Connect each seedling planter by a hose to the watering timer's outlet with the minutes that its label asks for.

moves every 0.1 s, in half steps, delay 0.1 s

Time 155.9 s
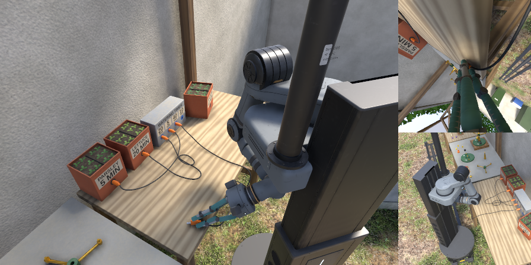C539 R490692362413548486547588507019e532639425

hold
hold
hold
hold
hold
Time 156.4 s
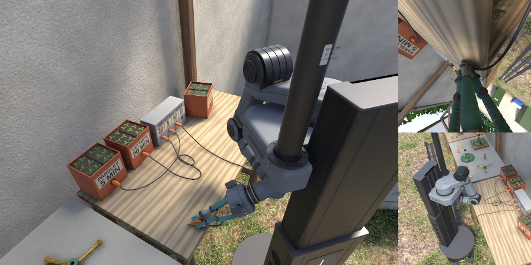C539 R490692362413548486547588507019e532639425

hold
hold
hold
hold
hold
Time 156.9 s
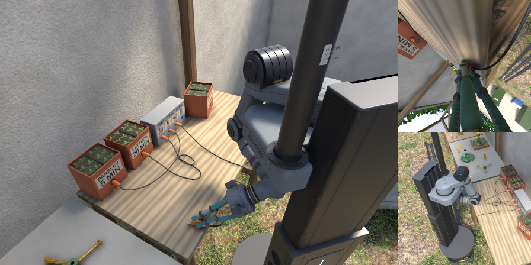C539 R490692362413548486547588507019e532639425

hold
hold
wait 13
R497482506
R499456508502502498500
R505434519500504500500
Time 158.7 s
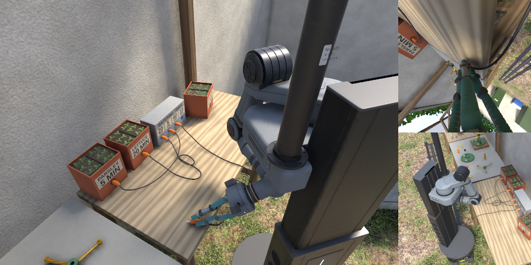C539 R490689363414549487548587508019e532639426

R511430536498506502500
R518452566497506504500e519492560
R524478593498506502500e520484578
R526490605498506502500e525478589
R528494608498506500500e531474590
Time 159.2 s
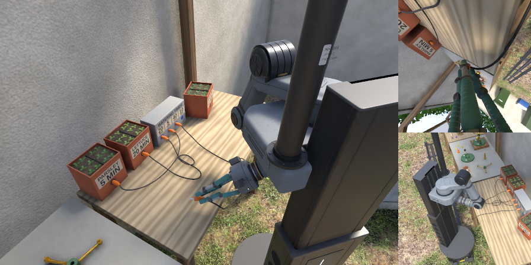C539 R494677380413548490548588504019e537637440

R530496606500508500500e535470590
R528496606500508500500e537464589
R528496608498508500500e537456587
R528496608498506500500
R528496606498506500500
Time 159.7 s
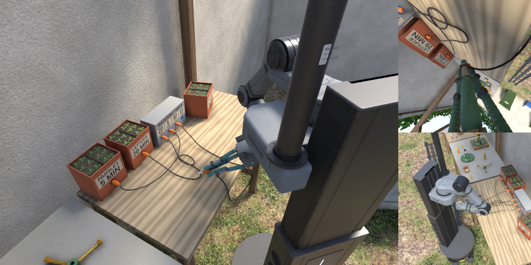C539 R502676408412548494548588499019e546627464

R530496606498508500500
R530496608
R528496608500506500500e549420560
R528498606498506500500
R528500606498508498500
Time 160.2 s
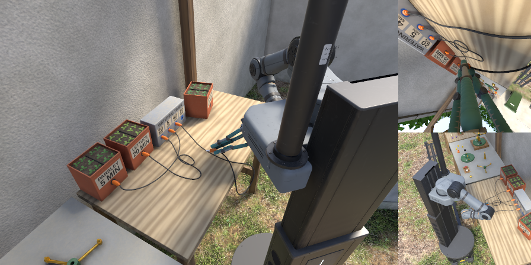C539 R510675437412547498547588495019e560608484

R528500606498508498500
R529500604498506500500
R528500606500506500500
R530502606500506500500
R528502606498506500500
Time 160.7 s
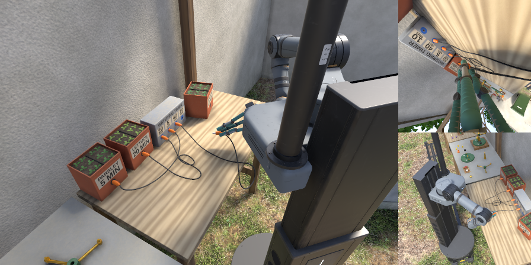C539 R518675466412547502547588491019e578589493

R528502606498508500500
R528502606498508500500
R529504604498506500500
R530504606500508498500
R530504606500508498500
